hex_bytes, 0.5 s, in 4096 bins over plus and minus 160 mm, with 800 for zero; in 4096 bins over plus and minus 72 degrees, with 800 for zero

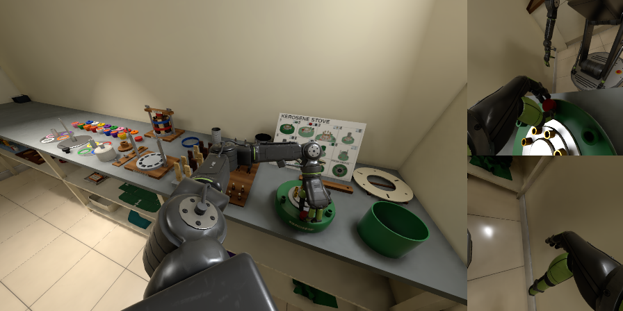R 316 926 -304, -1 97 -22, 88 12 46, 96, tips 15 -12 123, 21 106 124, 4 106 125, -13 107 122, -28 104 102. L 258 491 339, 1 100 -1, -12 1 99, 24, tips 21 -28 124, 24 -67 126, 5 -66 125, -10 -40 57, -22 -41 52. Base. Head 66 35. Camera 1436, 0 57 82, 100 0 0

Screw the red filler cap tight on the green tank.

8047FE7FC8008008000008008008008008008008008008008008008008008008008058097C28008008007507DF8F18158027078048017118118027FE83380681782E800800800800800
